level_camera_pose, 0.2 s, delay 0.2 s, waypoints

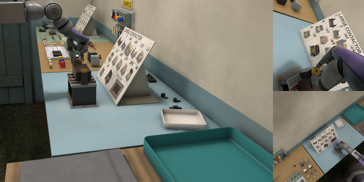R -231 317 1272, 14 98 -15, 66 2 75, 4, tips 15 30 122, 16 66 122, 7 33 73, -8 29 66, -17 31 58. Base. Camera 479, 2 34 94, 100 -5 0
R442579568514598485566502575004t500500500i500500500m500500500r500500500l500500500 B500500500

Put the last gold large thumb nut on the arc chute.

R442580568514598485566502575000t500504498i501495499r500500499l501500501
